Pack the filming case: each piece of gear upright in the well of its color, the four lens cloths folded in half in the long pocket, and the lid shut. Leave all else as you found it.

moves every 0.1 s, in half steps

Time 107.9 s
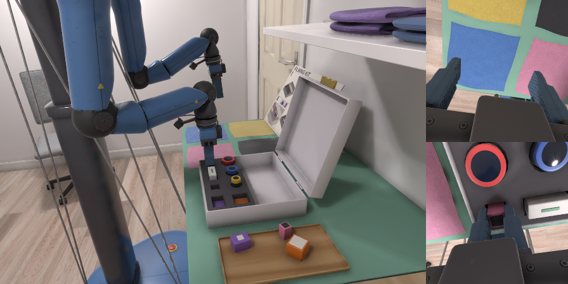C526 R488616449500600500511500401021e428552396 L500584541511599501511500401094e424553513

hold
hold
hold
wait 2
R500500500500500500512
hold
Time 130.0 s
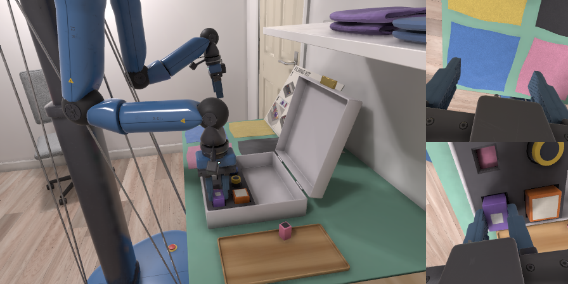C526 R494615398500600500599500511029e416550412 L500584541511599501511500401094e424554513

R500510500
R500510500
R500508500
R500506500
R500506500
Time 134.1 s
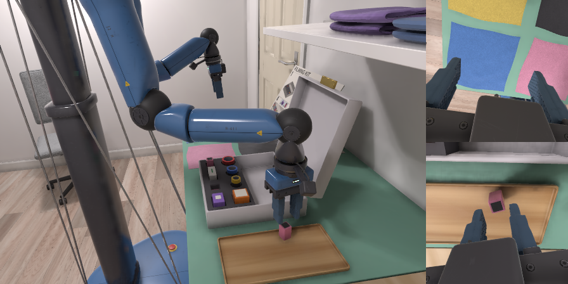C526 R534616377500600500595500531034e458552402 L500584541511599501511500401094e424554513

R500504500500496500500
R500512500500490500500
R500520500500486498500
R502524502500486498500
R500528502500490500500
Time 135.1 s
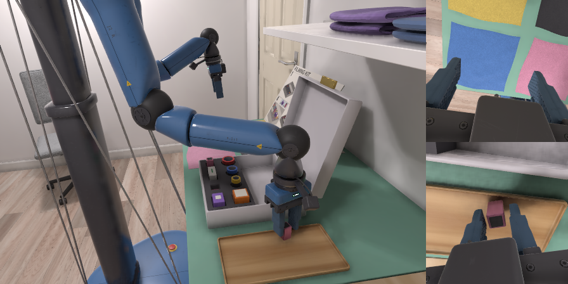C526 R534625377500600500591500542034e459552402 L500584541511599501511500401094e424554513

hold
R500500500500500500496
hold
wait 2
R500498500500500500496
hold
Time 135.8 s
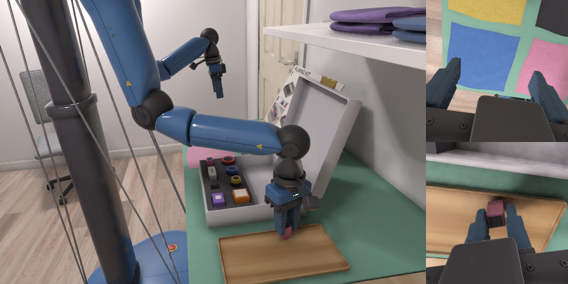C526 R534625377500600500591500542026e460552402 L500584541511599501511500401094e424554513

R500500500500500500496
hold
R500500500500500500496
hold
R500500500500500500496
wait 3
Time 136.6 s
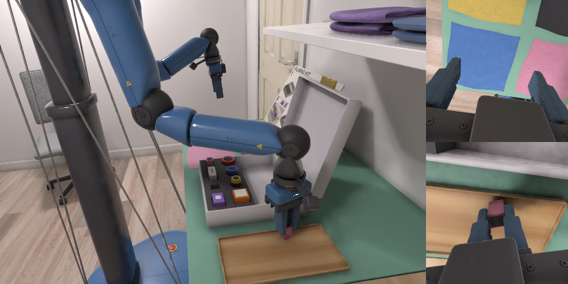C526 R534625377500600500591500542021e460552402 L500584541511599501511500401094e424553513

R500492500
R500486500
R498478500
R498468500
R498456500
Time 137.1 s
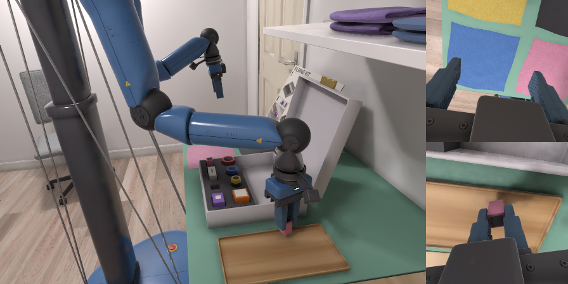C526 R534620377500600500591500542021e459552402 L500584541511599501511500401094e424554513

R496448503
R487442510500502500500
R477440522500504500500
R463452534500508502500
R450466546502512502500
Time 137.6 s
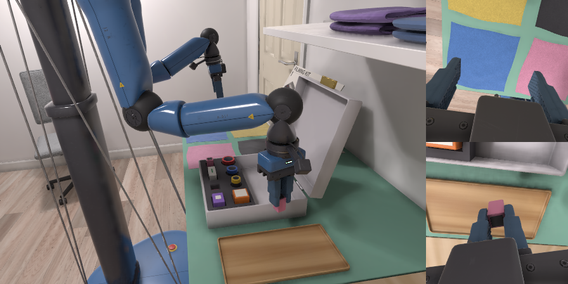C526 R529606382500600499592500538021e452553404 L500584541510599501511500401094e424554513

R443482551502512500500
R441496553500512500500
R441502553500514502500
R441500553500514502500
R440500556502514500500
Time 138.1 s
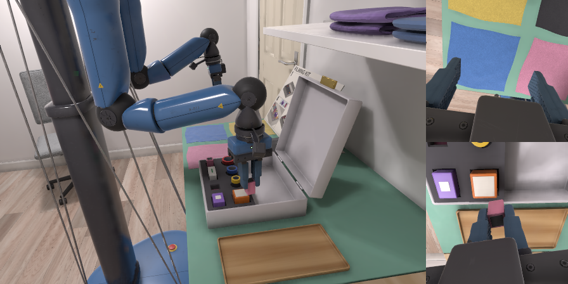C526 R513603396500600499596500526021e435553409 L500584541510599501511500401094e424554513

R441500553502514500500
R443500551500512500500
R445502551500512500500
R450506544502510500500
R459510537502508502500
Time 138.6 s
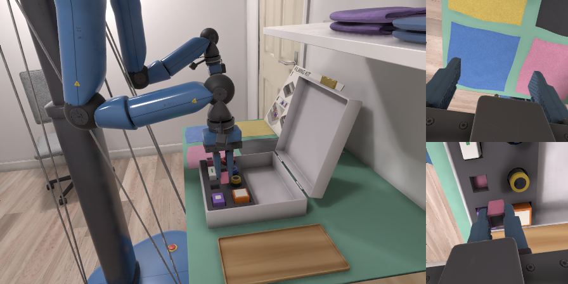C526 R499604409501600499599500516021e418551406 L500584541511599501511500401094e424554513

R470516527502506502500
R479520519500504500500
R488518512
R493512507
R496506503
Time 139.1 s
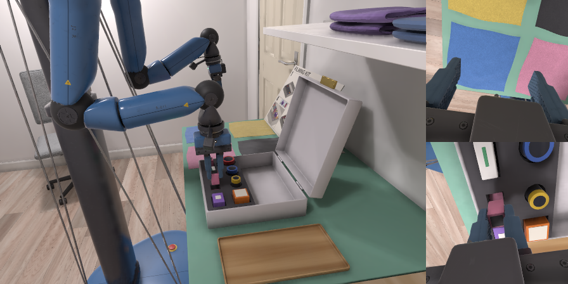C526 R493608415500600499599500511021e413549403 L500584541511599501511500401094e424554513

hold
R500500500
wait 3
R500500500
R500502500
R500506502
R500508502
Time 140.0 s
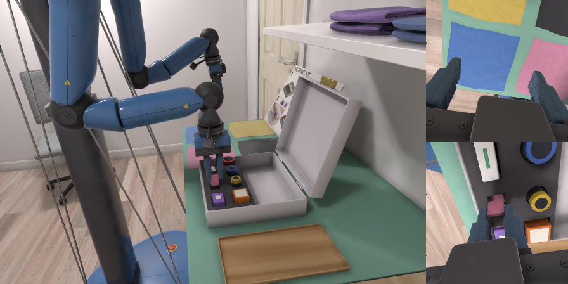C526 R492609415500600500599500512021e413549403 L500584541511599501511500401094e424554513

R502508500502500500500
R502508500
R500508500
R498510500
R498512500
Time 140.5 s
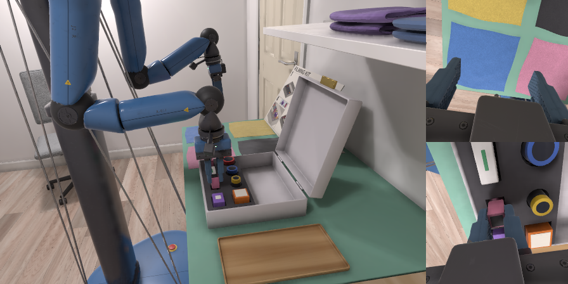C526 R493612415500600500599500512021e413549403 L500584541511599501511500401094e424553513

R500510500
R500510500
R500510500
R500510500
R500508500
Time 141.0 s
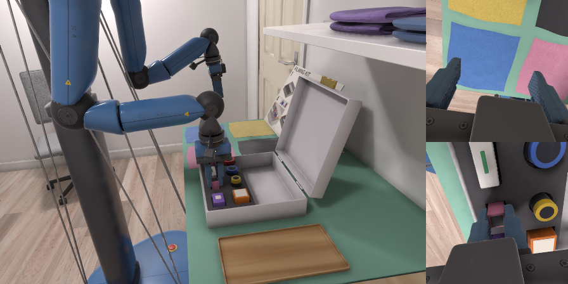C526 R493615415500600500599500512021e414549403 L500584541511599501511500401094e424554513

R500508500
R500508500
R500500500
hold
R500500500
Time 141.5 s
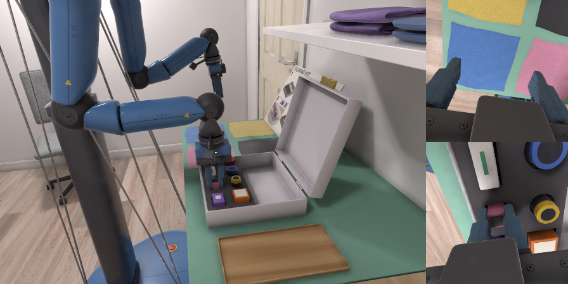C526 R493616415500600500599500512021e414549403 L500585541511599501511500401094e424554513

hold
hold
hold
R500500500500500500519
hold
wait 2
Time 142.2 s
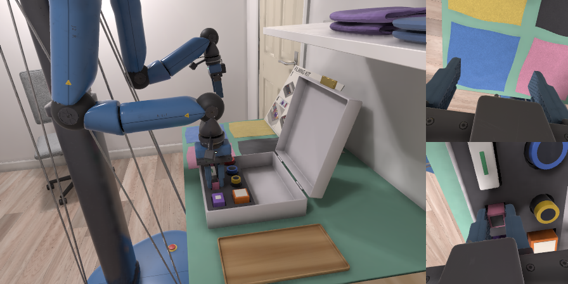C526 R493616415500600500599500512031e414549403 L500584541511599501511500401094e424554513

hold
hold
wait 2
R500496500 L500502498500502500460
R500490500 L497502496500506500460
R498486500 L497504494500508500460
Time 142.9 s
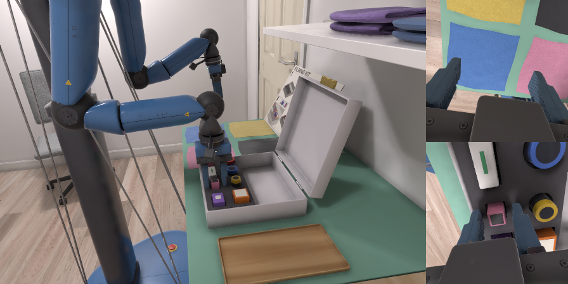C526 R493615415500600500599500512040e414549403 L500585541511599501508500400093e424553512

R498482502 L497506494500510500500
R501478504 L497508492500514502460
R501474508 L496510488500518502500
R503472518500502502500 L494512487500522502500
R502474528500502502506 L492514485500526502500
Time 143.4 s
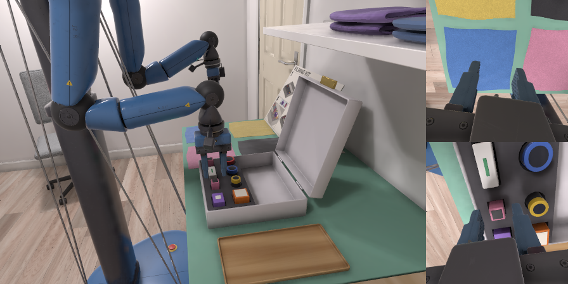C526 R493608418500600500599500511040e414549402 L499588538509600499491500400046e422553512

R502480538 L491516483502530502500
R499486547 L491518481502532502500
R500492553500500500500 L491520479500534502500
R500498557 L491520479500534502500
R501502559 L491520479500536502500
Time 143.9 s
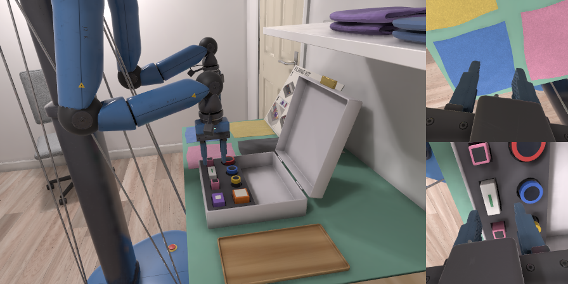C526 R493605431500600500599500511046e420551398 L497593533507600498463501407046e418553511

R498502557 L491520479500536502500
R498502557 L489522479500536502500
R498502557 L489522479500536502500
R498502557 L489520479500536502500
R498500557 L490520477500536502500
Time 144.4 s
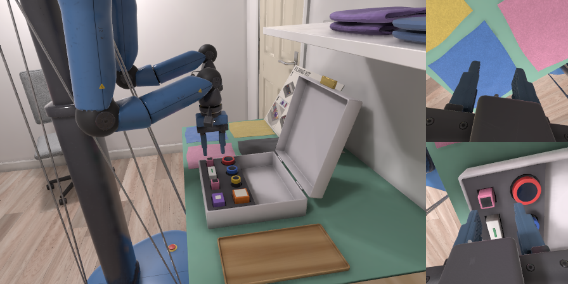C526 R492606448500600500599500511046e429552398 L494599526504600497431501428046e414552511

R498502557 L490522477500536502500
R498504557 L490524477502536502500
R500506557 L490530475502536502500
R498510555 L488536474502534502500
R497520549 L490538473502534500500
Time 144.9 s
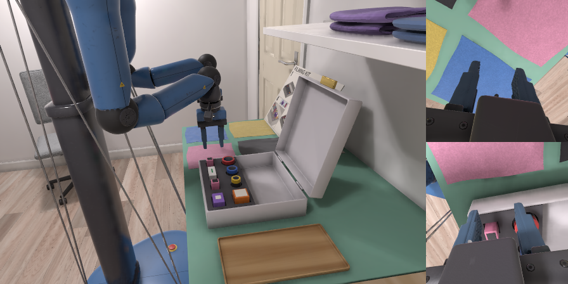C526 R492608464500600500599500511046e438554404 L491608519501600499411500455046e411552513

R498528543 L490536475500534500500
R499530536 L490532475500530500500
R496528529500500500500 L492530477502526500500
R498524525 L495526481502522500500
R499520520 L496520484500520500500
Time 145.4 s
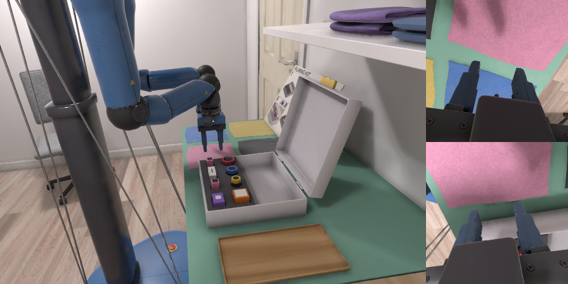C526 R491616472500600499599500511046e443554409 L489616513501600500402500480046e409551515

R500516516 L494514489500516500500
R500512514 L495512491500510500500
R498510510 L497510492500508500500
R499506506 L499508494500506500500
R500504502
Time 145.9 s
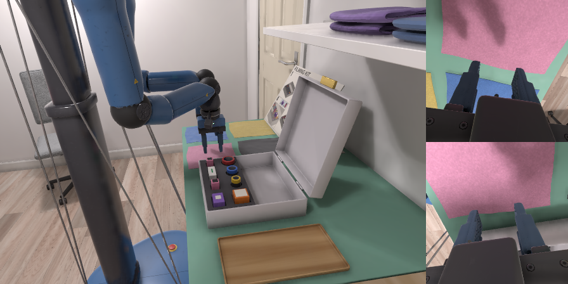C526 R491619475500600500599500511046e444554411 L488619511500600500401500489046e408551516

hold
hold
R500498500
R500500500
R498506500 L498506500
R498514500 L498514500
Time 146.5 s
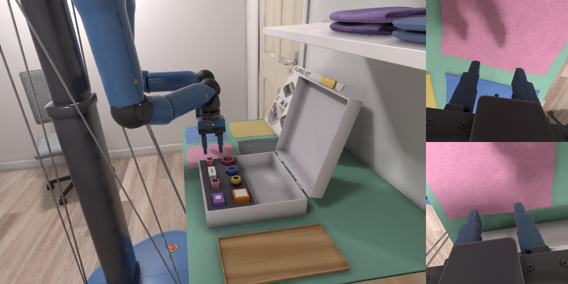C526 R491620475500600500599500511046e444554411 L488620511500600500401500489046e408551516

R498524498 L498526500500502502500
R498532498 L498532498
R498534498 L498536498
R498532500 L500534500
R498526500 L500528500
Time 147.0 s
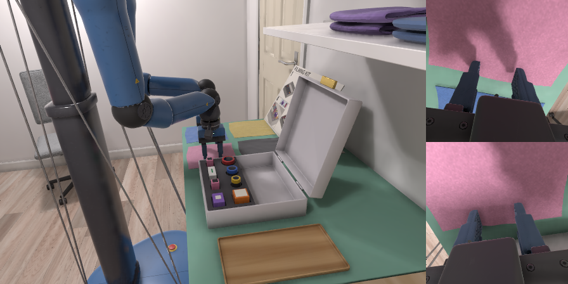C526 R491629475500600500599500511046e445554412 L488629511500600500401500490046e410552516

R500518500 L500518500
R500508500 L498508500
L498502500
hold
hold
R500502500 L500500500
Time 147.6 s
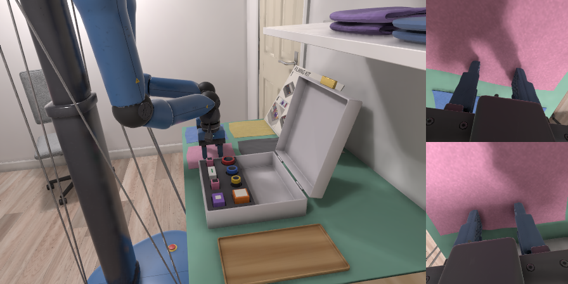C526 R491631475500600500599500511046e445553412 L487631511500600500401500490046e410552516

R500504500 L500502500
R500504500
R500504500 L500502500
R500504500
R500504500 L500502500
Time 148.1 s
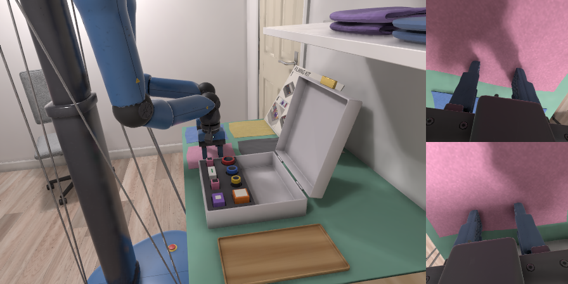C526 R491632475500600500599500511046e445553412 L487632511500600500401500490046e411552516

R500506500500500500493 L500502500500500500495
L500502500
L500504500500500500494
R500504500500500500504
hold
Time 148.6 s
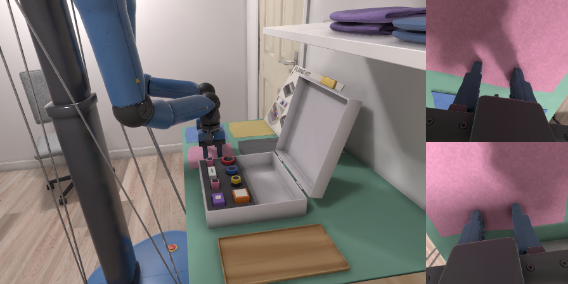C526 R491632475500600500599500511040e445553413 L488632511500600500401500490040e411552516

hold
R500506498502500500494 L500504500500500500494
hold
R500504500500500500494
hold
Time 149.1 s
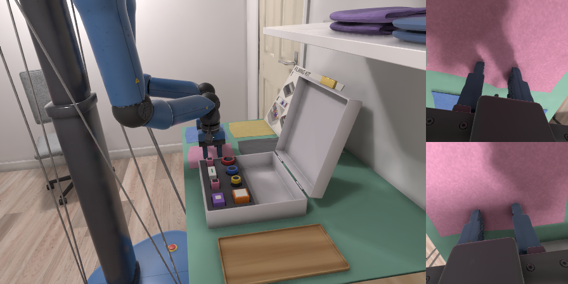C526 R491632475500600500599500511040e445553412 L488632511500600500401500490035e411552516

hold
hold
R500504498500500500493 L500502500500500500494
hold
L500504500500500502494
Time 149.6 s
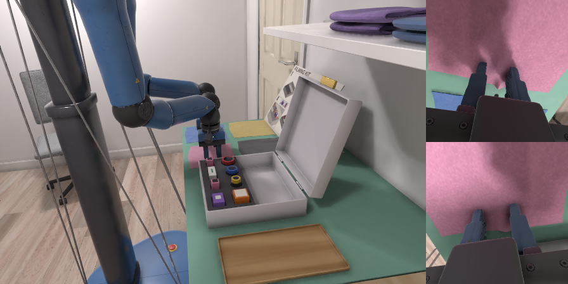C526 R491632475500600500599500511033e445553412 L488632511500600501401500489029e411552516

R500504498500500500504
hold
hold
R500504500500500500494 L498504500498500500494
hold
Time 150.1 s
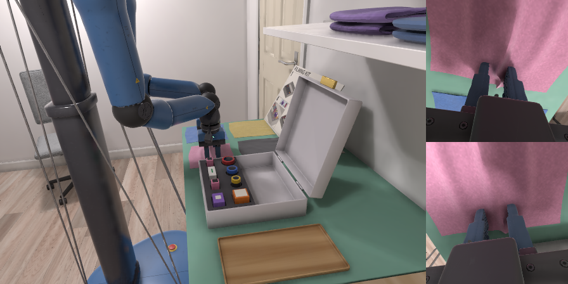C526 R491632475500600500599500510029e445553412 L488632511500600500401500489023e411552516

hold
hold
hold
hold
R500504498500500500494 L498504500500500500494
hold
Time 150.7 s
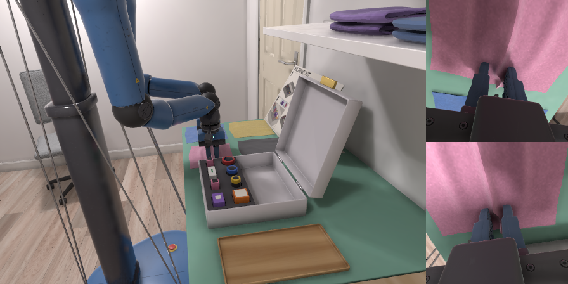C526 R491632475500600500599500510017e445553412 L488632511500600500401500489023e411552516

hold
hold
R500506498
hold
R500504498500500500494 L500504500500500502493
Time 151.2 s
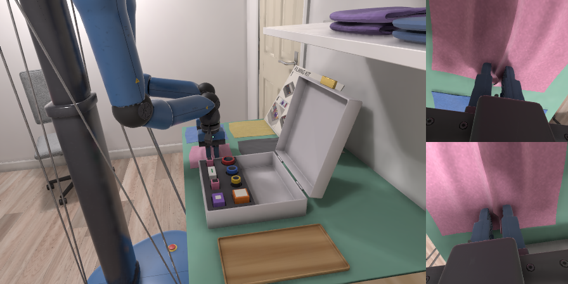C526 R491632475500600500599500510017e445553412 L488632511500600500401500489017e411552516

hold
hold
hold
hold
hold
R500506498500500500496 L498504500500500500497
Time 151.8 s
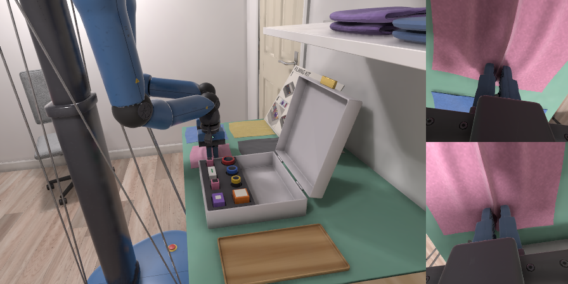C526 R491632475500600500599500510012e445553412 L488632511500600500401500489011e411552516

hold
R500504498
hold
L500506500
hold
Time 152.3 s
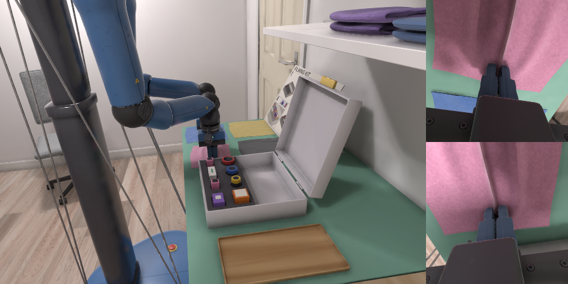C526 R491632475500600501599500510006e445553412 L487632511500600500401500489006e411552516

R500506498498500500495 L500504500500500500495
hold
R500504498
hold
hold
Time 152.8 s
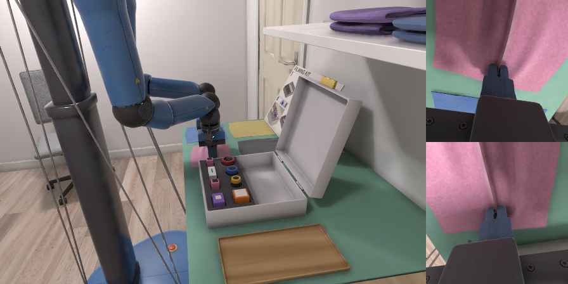C526 R491632475500600500599500511002e445553413 L488632511500600501401500489002e411552516

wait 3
L500506500
hold
hold
R500500498 L500500500
R500492498 L500492500
R500480498 L500480502
R502470498 L498470502
R502460498 L498460500
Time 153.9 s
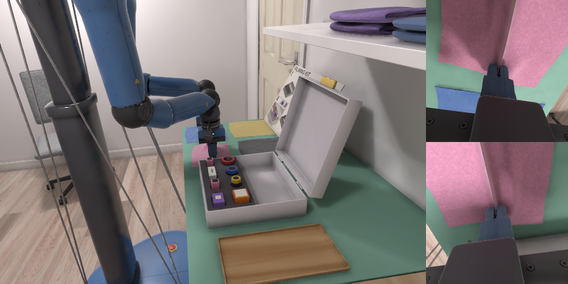C526 R491628475500600500599500511002e444554412 L488628511500600500401500489002e410551516

R502450500500500502500 L500450500500500500500
R506442499 L504442501
R514438500 L510438502
R522440501 L521440503
R531444501 L529442504
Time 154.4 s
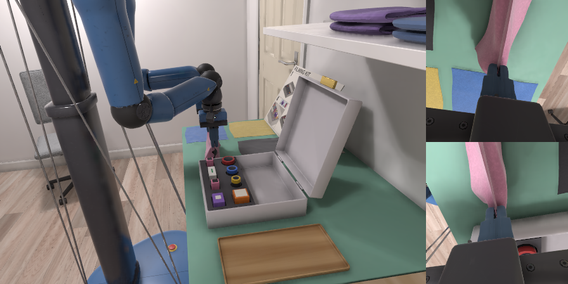C526 R494612475499600501599500511002e445554412 L490612511500600500401500489002e410551516

R537448503 L537446505
R543452502 L543452504
R551458500 L551460502
R554468498 L555466502
R554474498 L555474500
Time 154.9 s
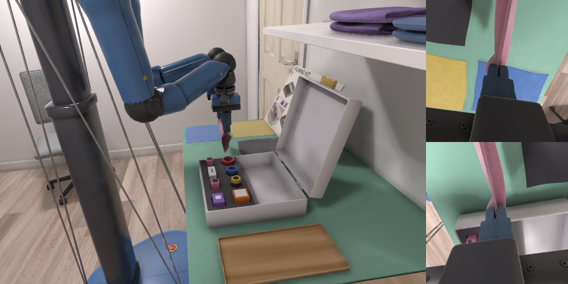C526 R505600476499600501599501511002e452552418 L501600512500600500401500489002e423553515

R550478497 L550478498
R542484498 L542484500500500500500
R532488497 L532488499
R522492497 L520492499
R512494498 L512494500
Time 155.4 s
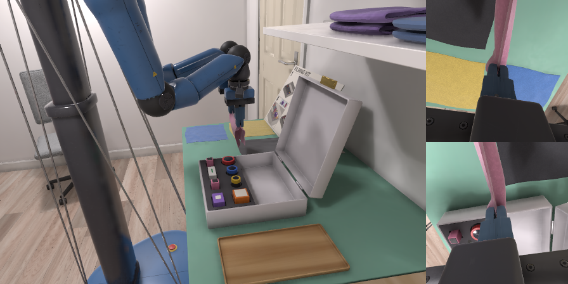C526 R516595475499600501599501511002e458551423 L512595512500600499401500489002e435554515

R506498499 L506498501
hold
hold
hold
hold
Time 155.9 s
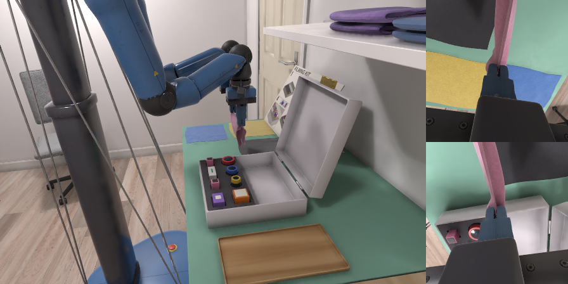C526 R518595475499600501599501511002e459551423 L514595511500600499401500489002e436553514

hold
hold
hold
hold
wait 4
R499500494 L501500496
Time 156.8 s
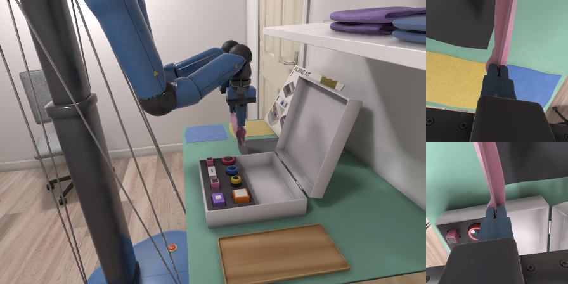C526 R518595475499600501599501511002e459551423 L514595511500600499401500489002e436553514

R500500488 L502500490
R503500481 L504500483
R504498475 L505500477
R507498467 L507500469
R510498460 L508498460
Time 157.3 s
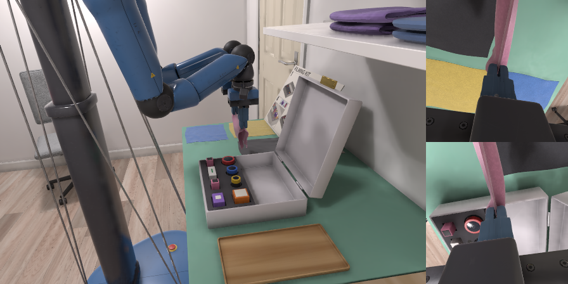C526 R519595469499600501599501511002e458551421 L515595505500600500401500489002e438553514

R513498452498500498500 L511498452
R515498441 L514498445
R516496435 L517498439
R518496431 L518498433
R518498429 L516500431
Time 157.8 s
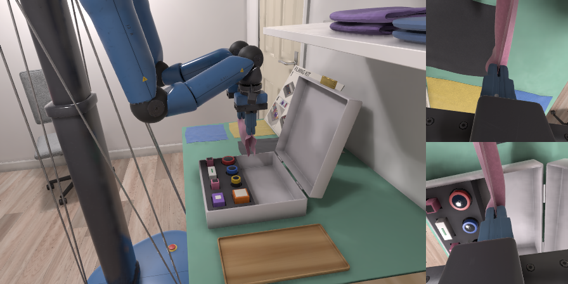C526 R524594452500600501599500511002e455552415 L520594488500600500401500489002e444552511

R518498429 L516500429
R515500427 L516500429
R513500427 L514502429
R514500429 L514502429
R515500427 L514502429
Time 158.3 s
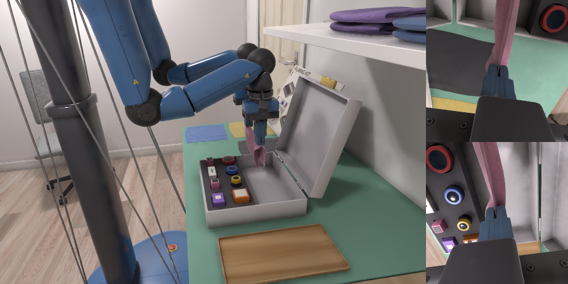C526 R528594434500600501599500511002e453553411 L524594470500600500401500489002e453550504

R515500427 L514502429
R516502431 L514504431
R525512438 L523514440
R533524449 L531526449
R539532464 L537536464
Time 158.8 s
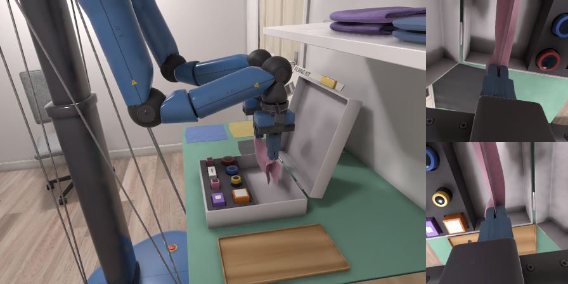C526 R535598416500600500599500511002e456553409 L531598452500600500401500489002e462545495

R541536478 L539540480
R536536486 L535538491
R531532491 L527534494
R521524495 L520528497
R514520496 L514522498502500500500
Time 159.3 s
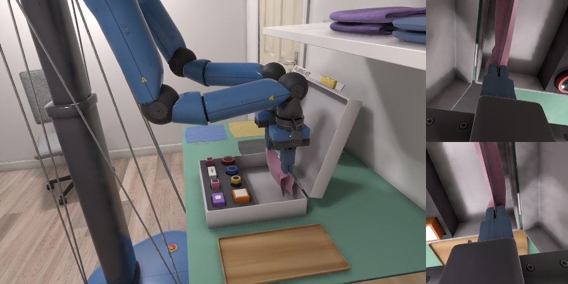C526 R543607413500600500599500511002e463551409 L539607449500600499401500489002e471540490

R510514499 L508518499
R508510499 L504514501
R504506499 L502510502
hold
R500498502
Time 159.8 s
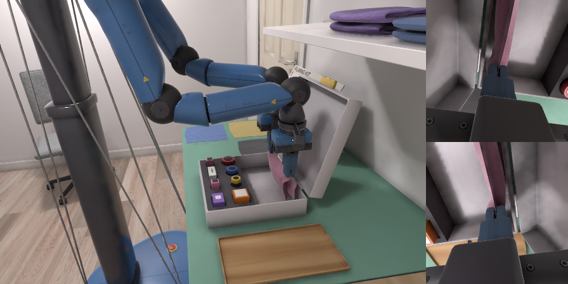C526 R544609412500600500599500511002e464551409 L541609448500600500401500489002e473539489

hold
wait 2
R498500500 L496504503
R496502501 L494506503
R494506501 L490508501
R492506499 L488510502
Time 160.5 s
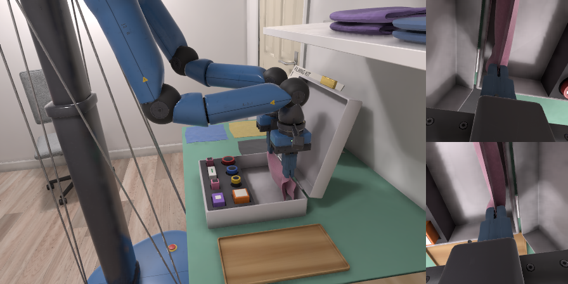C526 R544610412500600500599500511002e464551409 L540610448500600500401500489002e472539489

R488510500 L486514502
R486512500500500498500 L484516500
R484516498 L480520501502500498500
R479518497500500498500 L478522499
R478518499499500496500 L476522500502500498500
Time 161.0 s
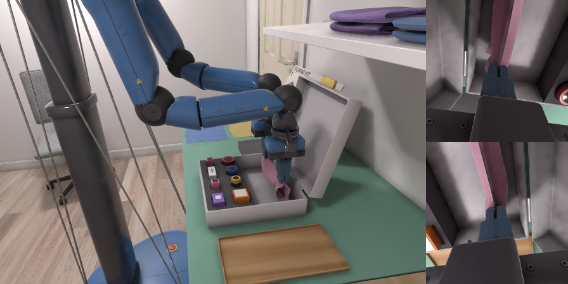C526 R540614412501600500599499511002e459552408 L536614448501600500401501489002e469541490

R478518499 L476522502501500496500
R478520499499500496500 L476522502
R480520499499500496500 L476524502500500498500
R479520497499500496500 L478524499501500496500
R479520497501500494500 L476524500501500496500
